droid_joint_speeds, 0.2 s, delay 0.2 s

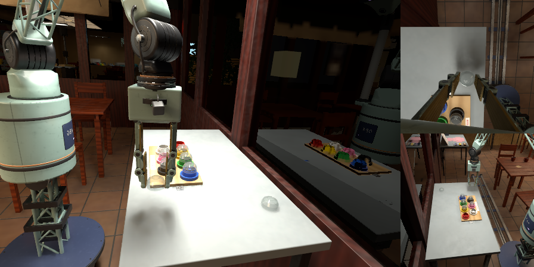R joints 48 43 111 -2 25 52, 507 -546 84, 0 -2 -100, -99 15 0, 48. Torso joints 220. Base. Camera 482 -1079 385, 24 92 -31, 97 -23 7

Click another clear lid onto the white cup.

[-0.30, -0.13, 0.32, -0.01, -0.19, 0.30, 0.78, 0.000, 0.000, 0.000, 0.00]
